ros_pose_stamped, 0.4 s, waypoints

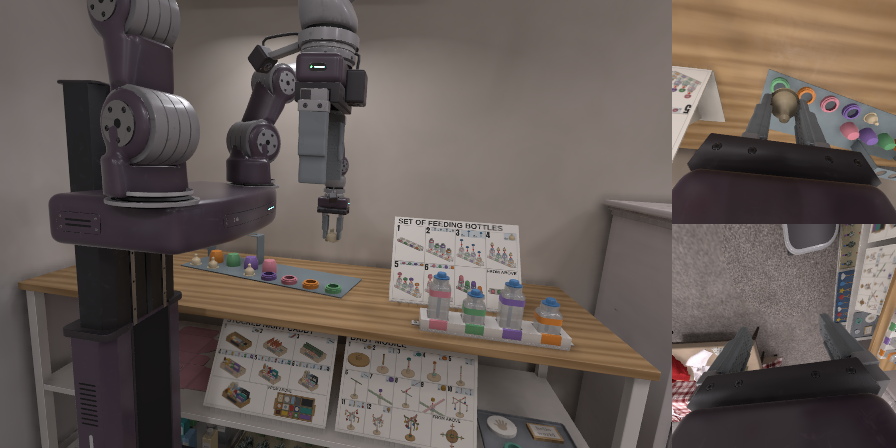R 331 -247 440, 0 0 -100, 0 100 0, 94. L 221 455 215, -1 1 -100, -100 5 1, 34. Base. Camera 424 -681 455, -16 97 -17, 98 18 5
right_pose: {position: {x: 0.3309, y: -0.2467, z: 0.4401}, orientation: {x: 0.000, y: -1.000, z: 0.001, w: 0.000}}
right_gripper: {position: 0.0940}
left_pose: {position: {x: 0.2211, y: 0.4553, z: 0.2146}, orientation: {x: -0.688, y: 0.725, z: 0.006, w: 0.001}}
left_gripper: {position: 0.0342}
base: {forward: 0.0000, left: 0.0000, turn_left: 0.000}

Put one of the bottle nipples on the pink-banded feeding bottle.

right_pose: {position: {x: 0.3314, y: -0.2470, z: 0.4399}, orientation: {x: 0.000, y: -1.000, z: 0.000, w: 0.001}}
left_pose: {position: {x: 0.3624, y: 0.4060, z: 0.2323}, orientation: {x: -0.688, y: 0.726, z: 0.000, w: 0.003}}
left_gripper: {position: 0.0304}
base: {forward: 0.0002, left: 0.0000, turn_left: 0.000}
